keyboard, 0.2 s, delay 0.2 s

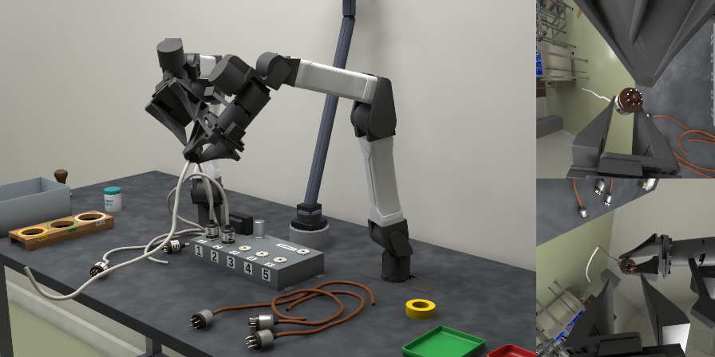R -166 353 1723, 11 39 -92, 73 -65 -19, 47. L -160 380 1655, -66 75 -7, 69 63 35, 33. Camera 692, 0 25 97, 100 2 0

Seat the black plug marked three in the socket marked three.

R> d5 f3 s9 k1 e5 l3 L> x10
